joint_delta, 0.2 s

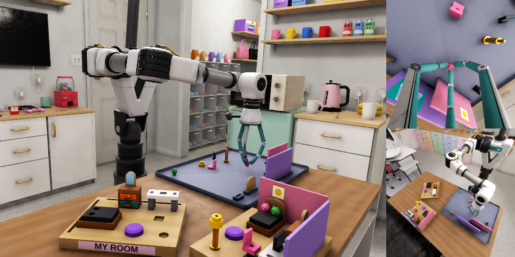R joints 96 10 -98 91 89 -82 -20, 590 99 44, 0 0 -100, -20 98 0, 14, tips 0 -14 199, 12 7 199, -11 7 199. Torso joints 266. Base. Camera 1124 -841 374, -64 74 -20, 75 66 3

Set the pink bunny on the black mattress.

R535558523554531472602486t500507498i490495497m509494497 B500500500
